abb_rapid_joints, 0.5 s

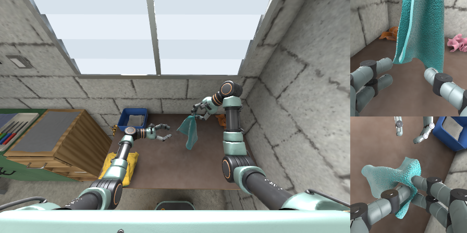R joints 31 0 94 35 -113 -18, 564 -118 347, 11 52 -85, 79 47 39, 0, tips 0 -7 142, 12 10 145, -12 9 144. L joints 15 3 64 79 -74 -7, 548 45 197, 24 -93 -28, -97 -25 0, 40, tips 0 29 146, 12 -28 147, -12 -28 147. Torso joints 941. Base. Head 0 50. Camera 132 0 858, 64 0 -77, 0 -100 0
T_ROB_R: MoveAbsJ [30.7,0.2,94.5,34.6,-113.4,-18.0], vmax, fine, tool0;
T_ROB_R: g_MoveTo 0.0;
T_ROB_R: Set_thumb [0.0,-6.9,141.6];
T_ROB_R: Set_index [11.5,10.4,145.2];
T_ROB_R: Set_middle [-11.5,9.2,144.4];
T_ROB_L: MoveAbsJ [15.3,3.0,64.3,79.0,-74.5,-6.8], vmax, fine, tool0;
T_ROB_L: g_MoveTo 39.6;
T_ROB_L: Set_thumb [0.0,28.7,145.7];
T_ROB_L: Set_index [11.5,-28.0,146.8];
T_ROB_L: Set_middle [-11.5,-28.1,146.9];
Set_torso [941.1];
Set_base [0.0,0.0,0.0];
Set_head [0.0,50.1];

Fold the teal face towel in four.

T_ROB_R: Set_thumb [0.0,14.6,128.8];
T_ROB_R: Set_index [11.5,-9.7,134.6];
T_ROB_R: Set_middle [-11.5,-9.7,135.6];
T_ROB_L: Set_thumb [0.0,28.8,145.7];
T_ROB_L: Set_index [11.5,-28.1,146.7];
T_ROB_L: Set_middle [-11.5,-28.2,146.8];
Set_base [0.1,-0.1,0.0];
Set_head [0.0,50.0];
